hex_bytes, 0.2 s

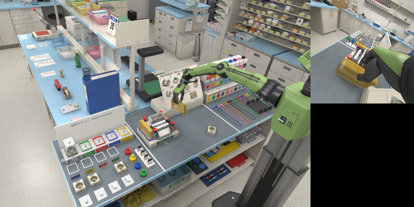R 230 973 1388, 7 98 -17, -80 -5 -60, 26, tips 15 26 124, 24 67 125, 6 67 125, -10 42 57. Base. Camera 1209, 3 58 81, 100 -5 0

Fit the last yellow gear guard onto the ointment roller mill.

80A7F97FC800800800E1280080080080080080080080080080080080093480485C
